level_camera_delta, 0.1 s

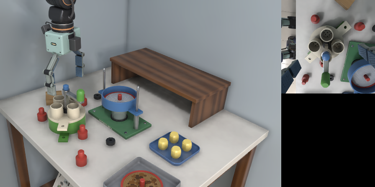R -210 456 873, 1 100 0, 39 0 92, 138. Base. Camera 607, 3 48 88, 100 -6 0

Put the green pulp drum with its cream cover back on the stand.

R495537499500520501499 B500500500
